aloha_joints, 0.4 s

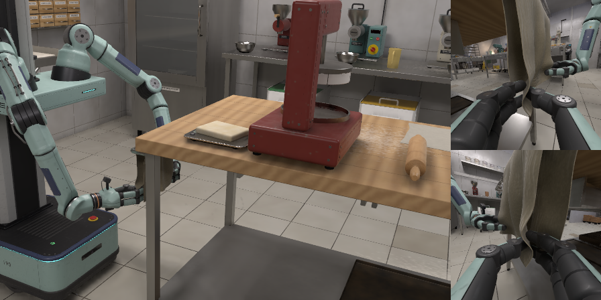R joints 35 102 3 67 55 85 -112, 606 -76 597, 47 88 0, 88 -47 0, 0, tips 0 -7 177, 15 8 178, -15 9 179. L joints 55 107 29 63 24 66 -91, 605 108 588, 47 -88 0, -88 -47 0, 0, tips 0 9 178, 15 -8 179, -15 -8 178. Torso joints 511. Camera 1608 -1515 1384, -39 86 -33, 90 43 5
[0.959, 1.865, 0.510, 1.102, 0.414, 1.149, -1.590, 0.00, 0.000, 0.009, 0.178, 0.015, -0.008, 0.179, -0.015, -0.008, 0.178, 0.612, 1.773, 0.051, 1.166, 0.961, 1.476, -1.953, 0.00, 0.000, -0.007, 0.177, 0.015, 0.008, 0.178, -0.015, 0.009, 0.179, 0.511]

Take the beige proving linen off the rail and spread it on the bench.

[0.972, 1.834, 0.500, 1.165, 0.444, 1.125, -1.548, 0.00, 0.000, -0.016, 0.164, 0.015, 0.013, 0.169, -0.015, 0.009, 0.170, 0.608, 1.741, 0.043, 1.231, 0.983, 1.473, -1.926, 0.00, 0.000, 0.016, 0.164, 0.015, -0.010, 0.169, -0.015, -0.010, 0.169, 0.512]
